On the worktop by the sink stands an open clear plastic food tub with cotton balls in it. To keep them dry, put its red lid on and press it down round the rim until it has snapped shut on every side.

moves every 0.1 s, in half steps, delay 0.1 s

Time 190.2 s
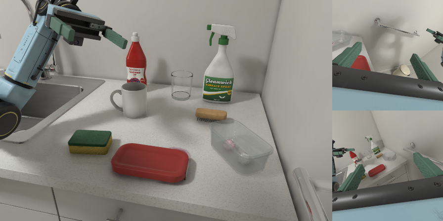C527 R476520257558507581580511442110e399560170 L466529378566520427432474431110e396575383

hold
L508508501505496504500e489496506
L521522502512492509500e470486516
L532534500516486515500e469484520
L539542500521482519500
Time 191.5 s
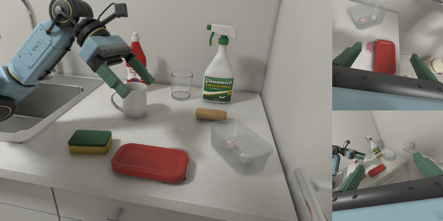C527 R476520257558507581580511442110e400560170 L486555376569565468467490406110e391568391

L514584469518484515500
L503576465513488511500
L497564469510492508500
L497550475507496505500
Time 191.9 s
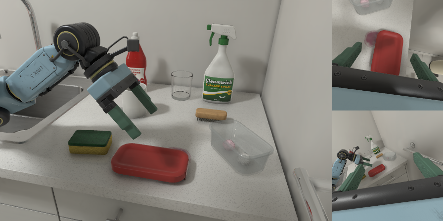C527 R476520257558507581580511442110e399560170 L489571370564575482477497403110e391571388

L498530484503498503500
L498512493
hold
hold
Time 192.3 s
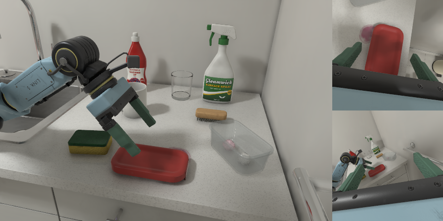C527 R476520257558507581580511442110e399560170 L489578367563577486479500402110e389572385

L499526502501500498500
L500552500
L507562498
L514560497
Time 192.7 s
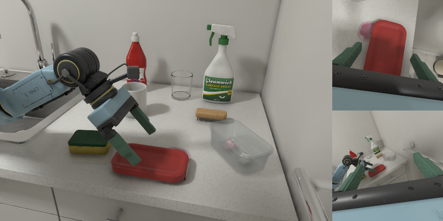C527 R476520257558507581580511442110e399560170 L489583367563576486479500402110e386573383

L516548498
L513532499
L507516498
hold
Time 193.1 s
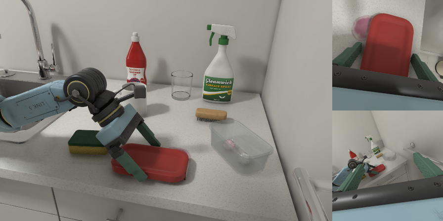C527 R476520257558507581580511442110e399560170 L492594366563576486479500402110e386575379

hold
L500500500500500500484
hold
hold
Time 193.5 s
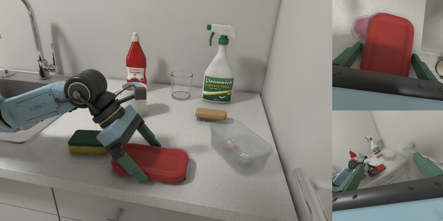C527 R476520257558507581580511442110e399560170 L492594366563576486479500402102e386575379

hold
hold
L500500500500500500495
hold
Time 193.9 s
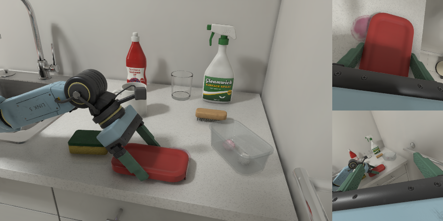C527 R476520257558507581580511442110e399560170 L492594366563576486479500402097e386575379

hold
L500474500
L503446499500504500500
L511422500500514500500
L517410500500524500500
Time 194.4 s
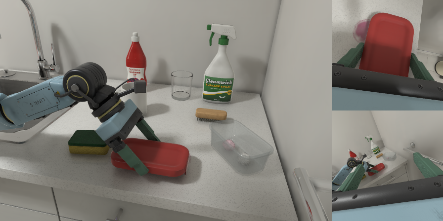C527 R476520257558507581580511442110e399560170 L492589366563576486478500403097e388574381

L523422500498532499500
L528442500498536499500
L530464501500536500500
L531480503501536498500
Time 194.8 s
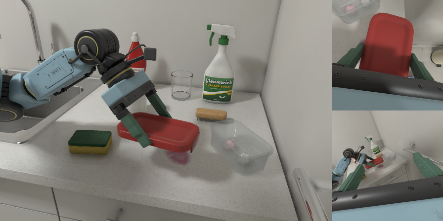C527 R476520257558507581580511442110e399560170 L497573366558576472457500410097e400567394

L531492503499536497500e543480521
L531496503498536499500e545480517
L531496503500536500500
L530496505500538500500
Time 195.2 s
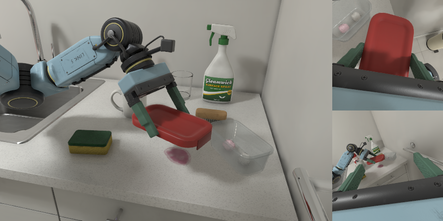C527 R476520257558507581580511442110e400560170 L503570367549576457434500425097e410562399

L530498505500536500500
L530498505498534499500
L526498504499532497500
L522498504501528498500
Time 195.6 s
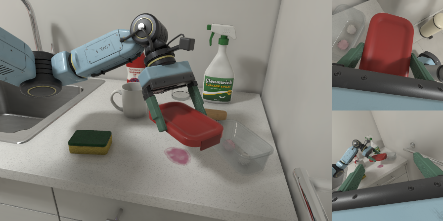C527 R476520257558507581580511442110e399560170 L509570368537576447418500443097e421555403

L518498505500522500500
L512498502500516500500
L506500500500508500500
L502500501
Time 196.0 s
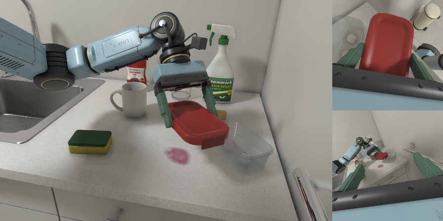C527 R476520257558507581580511442110e399560170 L514570369525576440408500461097e429551403

hold
hold
L524502505503500503500
L548506510503502508500
L571508516505500510500e579476473
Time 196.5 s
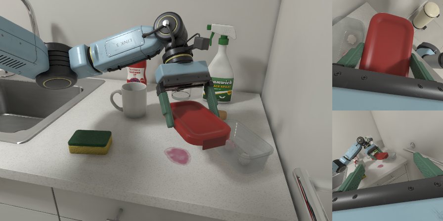C527 R475520257558507581580511442110e399560170 L516570369524577441407499462097e431550403

L583512519505500510500e593472459
L587512518506500511500e601460449
L585512518506498511500e601448443
L573516515505498510500e589444440
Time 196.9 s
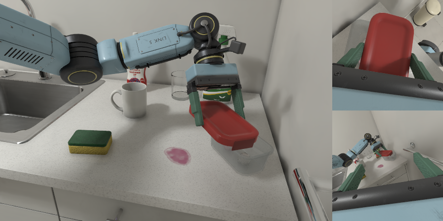C527 R476520257558507581580511442110e399560170 L530572373517580442407493463097e451543395

L558524511505500508500
L534528507
L515530501
L504528501
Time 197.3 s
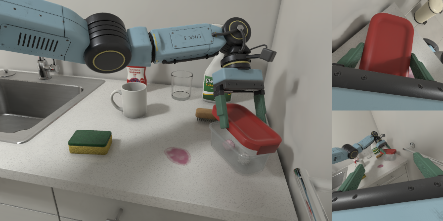C527 R476520257558507581580511442110e399560170 L545576377511583445408488463097e467532384

L500522500
L496512500
L490504503
L487500506
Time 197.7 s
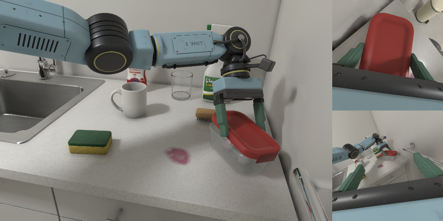C527 R476520257558507581580511442110e399560170 L545581377511583446408488462097e468532383

L487502506501500498500
L492502505501500492500
L496504505503500486500
L497506503501500485500
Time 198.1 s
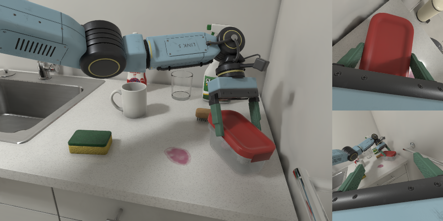C527 R476520257558507581580511442110e399560170 L543581378514583446408491462097e463537387

L497504503501500487500
L499504502497500490500
L499506502496500494500
L499506502493500497500
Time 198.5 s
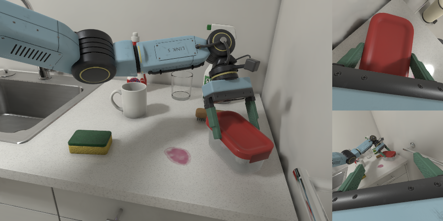C527 R476520257558507581580511442110e399560170 L542582378521582447407500463097e457541390

L499508504493500497500
L499508502494500498500
L499508502496500499500
hold
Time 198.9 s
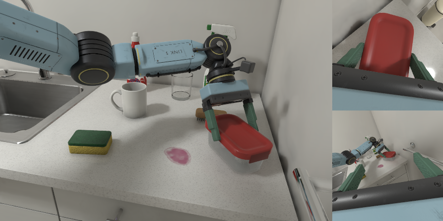C527 R476520257558507581580511442110e399560170 L542584379523579443407500463097e457542390

L500500500498500499500
hold
hold
hold
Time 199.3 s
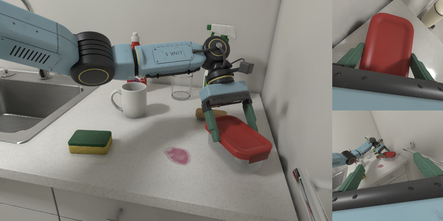C527 R476520257558507581580511442110e399560170 L542584379524578442407500462097e457542390

hold
hold
hold
hold
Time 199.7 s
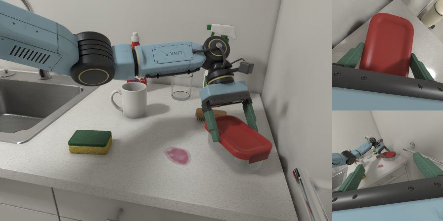C527 R476520257558507581580511442110e399560170 L542584379524578442407500463097e457542390

L500500500500500500510
L500500500500500500508
hold
hold
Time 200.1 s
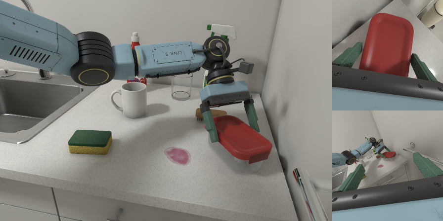C527 R476520257558507581580511442110e399560170 L542584379524578442407500463105e457542390

L500496500
L500480500
L501470498
L500470494
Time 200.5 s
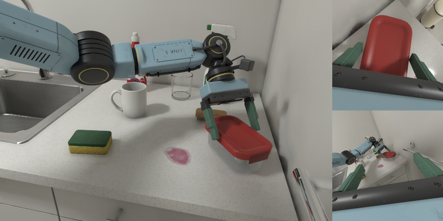C527 R476520257558507581580511442110e399560170 L542581379524578442407500463105e457542391

L501478492
hold
hold
L500500500500500500472
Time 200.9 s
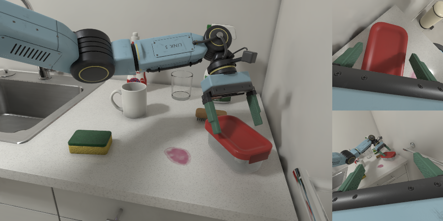C527 R476520257558507581580511442110e399560170 L542578378524578442407500462105e456541391

hold
hold
hold
hold
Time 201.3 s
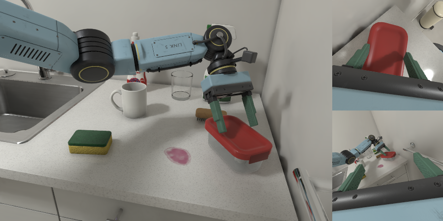C527 R476520257558507581580511442110e399560170 L542578378524578442407500462077e456541391

L500508500
L500518500
L500520500
L500522500500500500500
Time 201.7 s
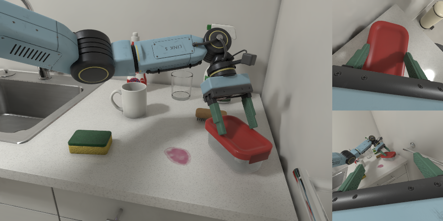C527 R476520257558507581580511442110e399560170 L542579378524577441407501462077e457541391

L500526500
L500532500
L500536500
L500538500
